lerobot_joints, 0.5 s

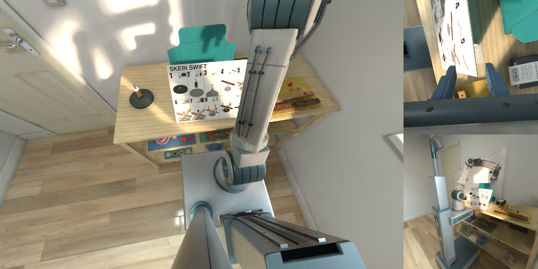R joints -2 24 -41 85 32 89 52, 520 -162 332, 3 33 -94, 100 -7 1, 44. Torso joints 498. Base. Head -7 65. Camera -17 143 686, 41 -5 -91, -12 -99 0
{"j1.pos": -1.9, "j2.pos": 23.6, "j3.pos": -41.0, "j4.pos": 85.0, "j5.pos": 31.6, "j6.pos": 88.6, "j7.pos": 52.0, "grip.pos": 40, "t1.pos": 497.7, "forward.pos": 0.0, "left.pos": 0.0, "turn_left.pos": 0.0, "pan.pos": -7.0, "tilt.pos": 65.3}

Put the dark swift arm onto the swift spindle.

{"j1.pos": 13.4, "j2.pos": 33.9, "j3.pos": -42.4, "j4.pos": 80.7, "j5.pos": 32.3, "j6.pos": 88.0, "j7.pos": 32.3, "grip.pos": 40, "t1.pos": 497.6, "forward.pos": 0.0, "left.pos": 0.0, "turn_left.pos": 0.0, "pan.pos": -7.0, "tilt.pos": 65.3}
